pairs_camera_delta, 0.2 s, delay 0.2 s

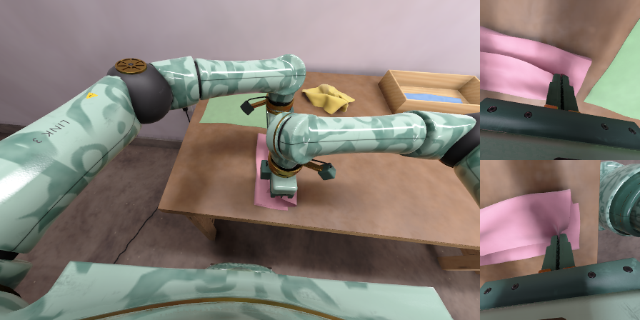R 92 75 461, 1 54 84, -5 84 -54, 2. L 99 -73 555, 0 54 84, 4 -84 54, 2. Base. Camera 482, 0 -54 -84

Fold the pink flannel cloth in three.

R: position x=-33 y=+14 z=+27 rotation rx=+0.2 ry=-0.2 rz=+0.1 grip=+1 | L: position x=-31 y=+14 z=+27 rotation rx=-0.1 ry=+0.0 rz=+0.0 grip=+1 | base forward=+0 left=+0 turn_left=+0.0
